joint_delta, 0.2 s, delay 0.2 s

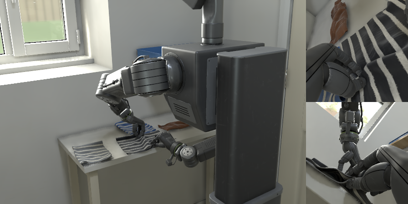R joints 12 26 -71 89 88 61 -60, 466 -42 820, 87 15 -47, 46 8 88, 0, tips 15 35 106, 24 43 106, 4 41 107, -11 38 102, -23 40 92. L joints 75 2 -120 39 -32 40 105, 587 -30 813, 0 0 -100, -13 99 0, 1, tips 14 -36 102, 17 -49 105, 4 -49 105, -11 -46 102, -23 -47 92. Torso joints 765. Base. Camera -694 678 1420, 81 -51 -29, -53 -84 -3

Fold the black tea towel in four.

R496515513550521488460500t500525489i493487494m500491495r500500500l500501500 L534519489554495487530499t500488495i500510497m500504499r500501500l500499500 B500500500
